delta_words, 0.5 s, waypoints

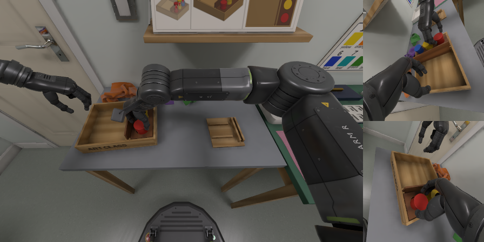R -154 373 282, -2 100 -4, -82 1 57, 53, tips 15 13 124, 24 81 125, 6 80 125, -10 40 66, -21 39 59. L -372 329 316, 0 100 0, -91 0 -42, 35, tips 15 -22 124, 24 -71 125, 6 -72 125, -10 -40 66, -22 -39 59. Base. Head 0 42. Camera 470, 0 79 62, 100 0 0

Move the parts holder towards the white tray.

R right 47 up 25 near 1 tipaway 2 cw 5 tipright 1 open 1t500501500i500501500m500500500r500500500l500500500 L right 0 tipaway 0 open 1t500501500r500500500l500500500 B500500500
